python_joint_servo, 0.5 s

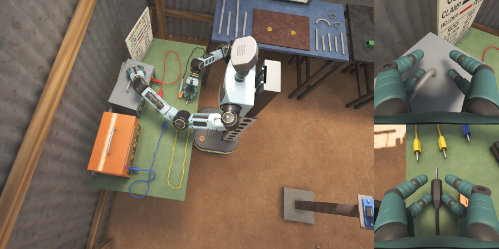R joints 1 37 -31 138 60 -69 61, 319 -4 864, 11 78 -62, 99 -14 0, 26, tips 19 -21 131, 19 21 131, -19 16 131, -19 -16 131. L joints 66 4 -38 57 69 -61 57, 683 -59 1006, 40 -75 -53, -88 -48 1, 40, tips 19 28 131, 19 -28 131, -19 -28 131, -19 28 131. Torso joints 638. Base. Camera 306 642 2204, 0 -31 -95, -99 -14 5
right.servo_j([0.021, 0.640, -0.533, 2.416, 1.043, -1.198, 1.058])
right.gripper.move(0.026)
right.move_thumb(0.019, -0.021, 0.131)
right.move_index(0.019, 0.021, 0.131)
right.move_middle(-0.019, 0.016, 0.131)
right.move_ring(-0.019, -0.016, 0.131)
left.servo_j([1.144, 0.078, -0.658, 1.000, 1.205, -1.062, 0.998])
left.gripper.move(0.040)
left.move_thumb(0.019, 0.028, 0.131)
left.move_index(0.019, -0.028, 0.131)
left.move_middle(-0.019, -0.028, 0.131)
left.move_ring(-0.019, 0.028, 0.131)
torso.move(0.638)
base.move(0.000, 0.000, 0.000)

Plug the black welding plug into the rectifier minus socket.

right.servo_j([0.156, 0.499, -0.541, 2.400, 0.751, -1.309, 1.431])
right.move_thumb(0.019, -0.022, 0.131)
right.move_middle(-0.019, -0.007, 0.120)
right.move_ring(-0.019, 0.007, 0.120)
left.servo_j([1.127, 0.096, -0.663, 1.046, 1.185, -1.063, 1.047])
left.move_middle(-0.019, -0.017, 0.129)
